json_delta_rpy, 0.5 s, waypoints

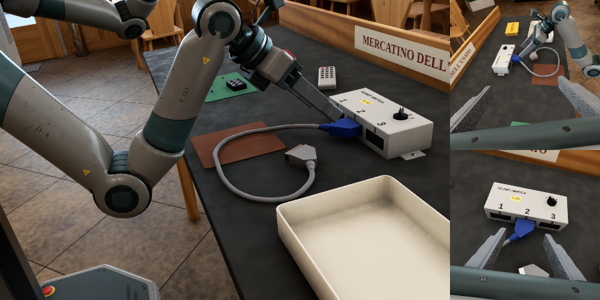R 689 -302 84, 68 1 -73, 3 -100 2, 74. L 600 77 285, 17 -81 -56, -97 -23 3, 128. Camera 367 -940 388, 17 87 -47, 95 -27 -14

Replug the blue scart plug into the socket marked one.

{"right": {"position": {"x": 7.9, "y": 2.7, "z": -10.7}, "rotation": {"roll": 1.0, "pitch": 4.7, "yaw": -1.7}}, "left": {"position": {"x": -0.1, "y": -0.1, "z": 0.1}, "rotation": {"roll": 0.0, "pitch": -0.1, "yaw": 0.0}}}
